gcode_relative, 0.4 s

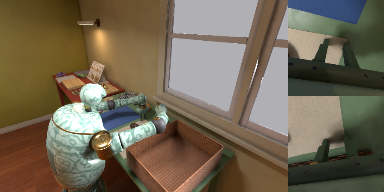R 633 -156 14, 0 -12 -99, 100 -1 1, 35. L 636 100 14, 0 -6 -100, 100 0 0, 35. Base. Camera -99 -850 819, 56 71 -43, 79 -62 0

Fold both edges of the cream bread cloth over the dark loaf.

T1 G91 G1 X-3.5 Y-0.6 Z-0.1 A0.1 B-0.1 C-0.1 S23.6
T2 G91 G1 X-3.7 Y-0.3 Z0.0 A-0.4 B-0.1 C-0.1 S22.8
